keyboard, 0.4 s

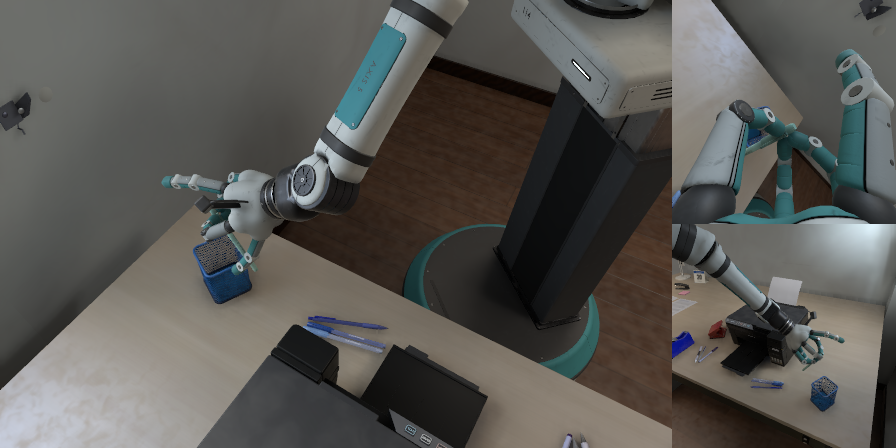R -196 640 556, -72 61 32, 47 9 88, 9, tips 0 -12 132, 89 -29 145, 7 10 131, -7 11 132, -89 -29 145. Camera 870, 0 76 64, 100 0 0

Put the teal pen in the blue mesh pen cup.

> a41 r6 w5 i8 q9 j1 x9 thumb 0 -1 2 index 1 0 0 middle -1 -1 -1
